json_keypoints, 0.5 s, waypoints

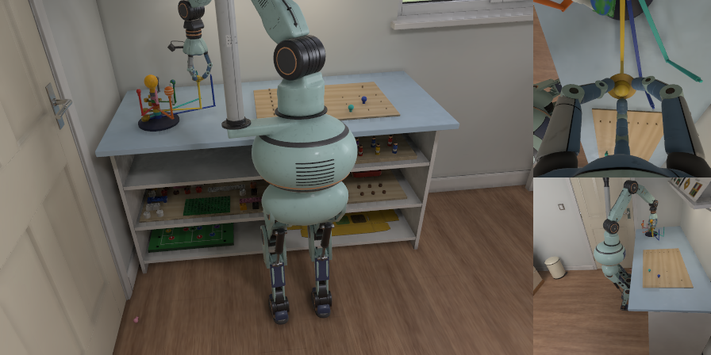R 405 327 968, 0 4 -100, 87 -49 -2, 31, tips 0 -22 147, 21 12 147, -21 12 147. Base. Camera -1275 254 1536, 84 -9 -54, -14 -99 -5
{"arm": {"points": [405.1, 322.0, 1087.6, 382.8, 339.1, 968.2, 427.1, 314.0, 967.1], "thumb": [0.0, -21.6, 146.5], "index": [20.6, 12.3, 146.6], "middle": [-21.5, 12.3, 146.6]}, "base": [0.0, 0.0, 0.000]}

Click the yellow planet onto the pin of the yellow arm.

{"arm": {"points": [405.8, 309.7, 1072.1, 390.0, 331.0, 953.6, 421.4, 313.2, 951.8], "thumb": [0.0, -10.4, 141.9], "index": [6.8, 3.6, 139.6], "middle": [-6.6, 3.7, 139.4]}}
